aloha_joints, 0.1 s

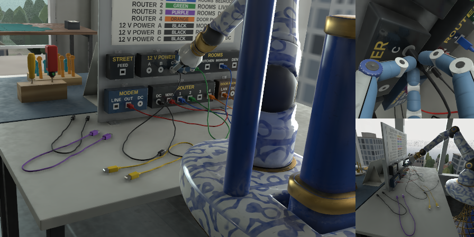R joints 42 37 39 105 4 -4 147, 701 -63 1008, 78 13 -61, -60 -11 -79, 8, tips 0 -6 142, 14 6 146, -14 6 145. Torso joints 539. Base. Camera -651 584 1315, 85 -42 -32, -42 -90 7
[0.734, 0.647, 0.687, 1.836, 0.063, -0.074, 2.564, 0.06, 0.000, -0.006, 0.142, 0.014, 0.006, 0.146, -0.014, 0.006, 0.145, 0.539, 0.000, 0.000, 0.000]

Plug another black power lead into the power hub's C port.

[0.814, 0.609, 0.750, 1.908, 0.057, -0.087, 2.561, 0.16, 0.000, -0.018, 0.144, 0.020, 0.011, 0.146, -0.019, 0.010, 0.146, 0.539, 0.000, 0.000, 0.000]
